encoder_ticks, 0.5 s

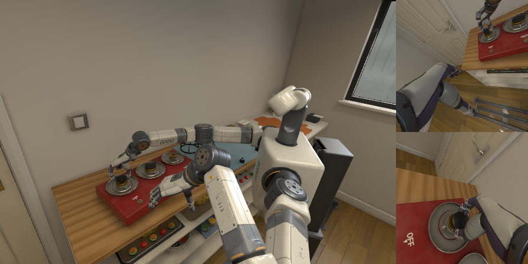R joints 86 -3 -82 38 65 -58 27, 756 59 128, 0 0 -100, 95 32 0, 43, tips 14 17 124, 24 74 126, 7 75 125, -10 43 56, -22 42 51. L joints 104 82 -69 136 87 -91 53, 400 300 292, 0 0 -100, -100 0 0, 96, tips 15 12 123, 21 -106 124, 4 -106 125, -13 -107 122, -28 -104 102. Torso joints 693. Base. Camera 255 729 754, 18 -89 -42, -97 -22 6
3028,2009,1119,2482,2790,1384,2355,43,14,17,124,24,74,126,7,75,125,-10,43,56,-22,42,51,3236,2981,1262,3591,3035,1011,2652,96,15,12,123,21,-106,124,4,-106,125,-13,-107,122,-28,-104,102,693,0,0,2048

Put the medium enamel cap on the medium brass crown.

3024,2010,1119,2483,2788,1388,2355,28,16,30,122,23,68,125,7,68,123,-10,43,55,-21,41,51,3236,2982,1262,3592,3035,1011,2652,96,15,12,123,21,-106,124,4,-106,125,-13,-107,122,-28,-104,102,693,0,0,2048
